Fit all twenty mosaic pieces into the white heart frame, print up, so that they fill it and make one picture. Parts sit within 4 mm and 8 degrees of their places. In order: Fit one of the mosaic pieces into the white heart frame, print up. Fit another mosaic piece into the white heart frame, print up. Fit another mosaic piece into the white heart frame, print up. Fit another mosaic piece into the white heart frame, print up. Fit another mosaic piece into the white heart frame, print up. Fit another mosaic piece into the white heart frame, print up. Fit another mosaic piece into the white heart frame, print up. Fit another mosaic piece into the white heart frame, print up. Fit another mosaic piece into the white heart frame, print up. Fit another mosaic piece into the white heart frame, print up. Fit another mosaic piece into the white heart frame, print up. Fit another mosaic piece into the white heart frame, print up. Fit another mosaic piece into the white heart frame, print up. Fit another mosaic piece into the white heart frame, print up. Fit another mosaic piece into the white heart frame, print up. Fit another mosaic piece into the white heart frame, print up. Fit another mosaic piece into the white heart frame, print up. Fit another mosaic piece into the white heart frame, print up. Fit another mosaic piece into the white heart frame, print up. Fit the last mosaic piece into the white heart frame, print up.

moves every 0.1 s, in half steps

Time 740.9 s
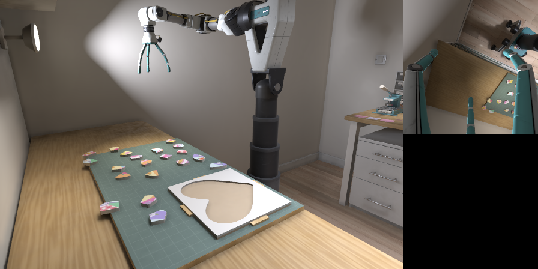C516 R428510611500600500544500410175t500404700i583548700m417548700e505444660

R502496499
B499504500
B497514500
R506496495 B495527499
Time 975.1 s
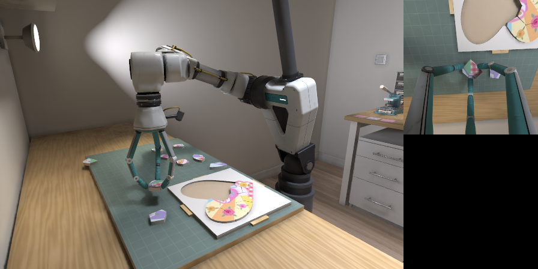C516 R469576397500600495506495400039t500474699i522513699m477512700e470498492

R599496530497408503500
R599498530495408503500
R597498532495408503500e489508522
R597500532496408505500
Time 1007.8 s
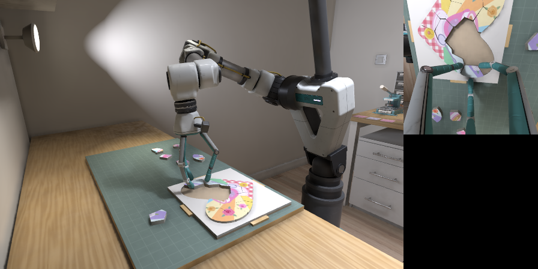C516 R493582411510599497401510492046t500471699i526515699m475514699e494493504

R504486499503488503500
R506486500509476505500
R507488498513464506500e510496461
R509492499519454508500
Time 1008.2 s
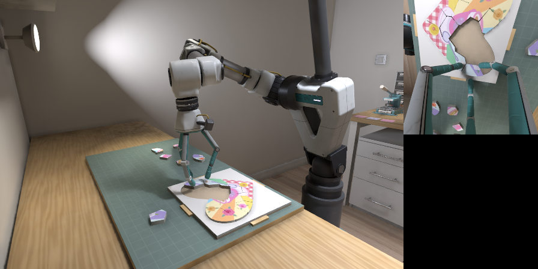C516 R494581412508600501402508483046t500471699i526515699m475514699e494492500

R511496499520448508500
R510498501521450506500
R508500500517456505500
R506502500513470504500
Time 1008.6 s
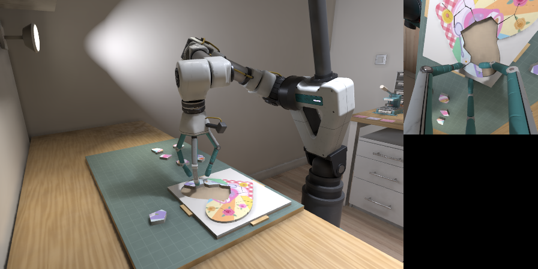C516 R494580413501599515412508453046t500471699i526515699m475514699e497492492

R506502500508482502500
R504504499
R502508499502496501500
R502508499
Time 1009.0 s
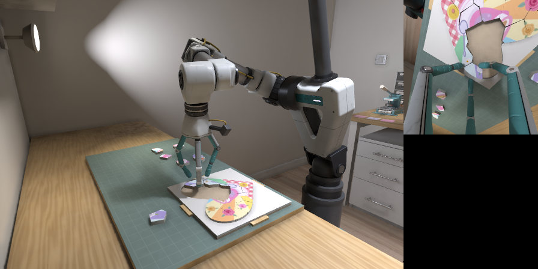C516 R495581413499598519416509446046t500471699i526515699m475514699e497493490

R502506499
R501502502
R501500504
R498498506
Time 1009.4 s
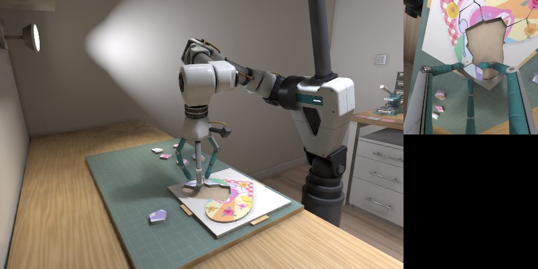C516 R495582413499598519417509446046t500471699i526515699m475514699e497493490

R499498504
R499498502
hold
R503498497
R506498495
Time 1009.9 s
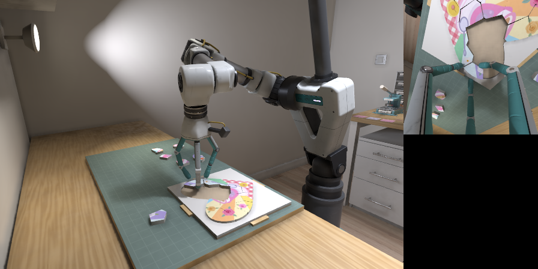C516 R494582414499598519416509446046t500471699i526515699m475514699e496493490

R506498495
hold
hold
hold
R502492499
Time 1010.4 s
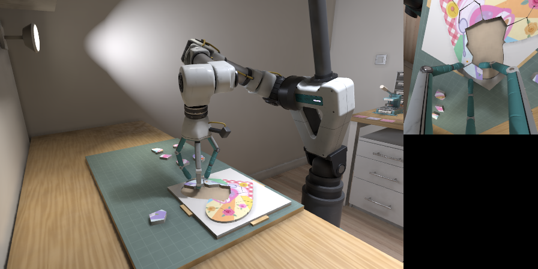C516 R494582413499598519416509446046t500471699i526515699m475514699e497493490

R502486501e502496501
R503478511499494498500e499490516
R503472530497486497500t500498500i502501500m498501500
R503472566494472494500
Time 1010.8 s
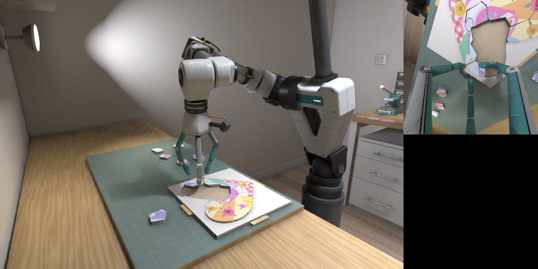C516 R494580415499598518418510443047t500470699i526515699m474515699e497491493

R501470601492458493500
R502476630488444492500e477504658
R502488645486438491500e482520676
R502498651486434491500e492534684
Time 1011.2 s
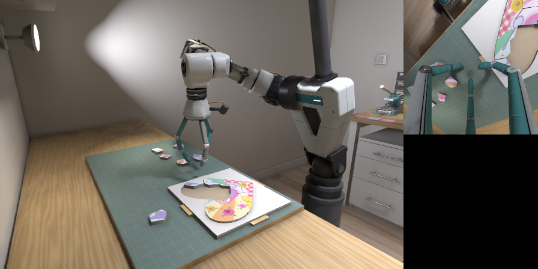C516 R494576438499600509444507418050t500469699i528516699m473515699e493491518

R502504651488434492500e506544684
R503506639489438495500
R503506620490446497500
R504506583492462498500
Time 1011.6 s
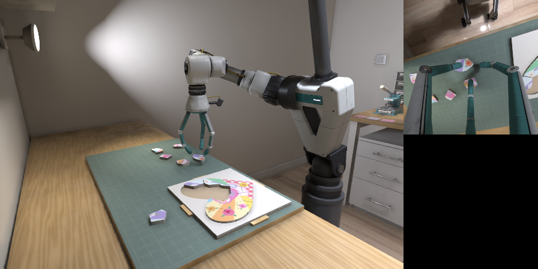C516 R495577460499600502473502404050t500469699i528516699m473515699e496499549

R504506549496476499500
hold
hold
hold
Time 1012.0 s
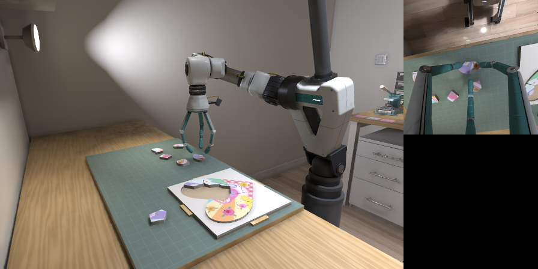C516 R495578466500600500484500401050t500469699i528516699m473515699e498503557

hold
R502508501
R502518501
R502528501
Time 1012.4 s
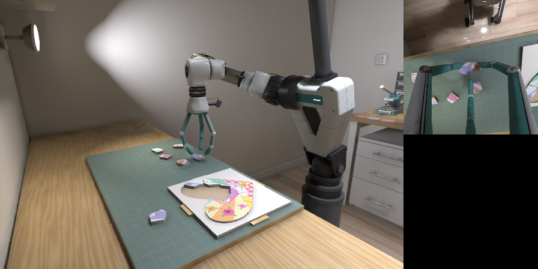C516 R495580466500600500484500401050t500469699i528516699m473515699e498503557

R502532499
R502528499
R502520499
hold
